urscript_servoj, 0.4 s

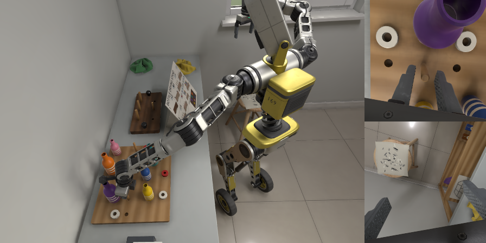R joints 118 41 -104 80 -70 98 -142, 498 -238 362, 0 0 -100, 0 100 0, 110. L joints 87 115 -126 49 -56 52 -23, 27 788 85, 13 16 -98, 80 -60 1, 30. Torso joints 415. Base. Camera -506 743 1003, 62 -31 -73, -49 -87 -5
servoj([2.0550, 0.7069, -1.8209, 1.4014, -1.2243, 1.7032, -2.4704]) # right
rq_move(0) # right
servoj([1.5265, 1.9993, -2.2013, 0.8516, -0.9785, 0.9037, -0.3962]) # left
rq_move(185) # left
set_torso([0.415])
set_base([0.000, 0.000, 0.0000])

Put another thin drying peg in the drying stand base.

servoj([1.6056, 1.9782, -2.3042, 0.8131, -0.9531, 0.8794, -0.4199]) # left
set_base([0.000, 0.000, -0.0002])
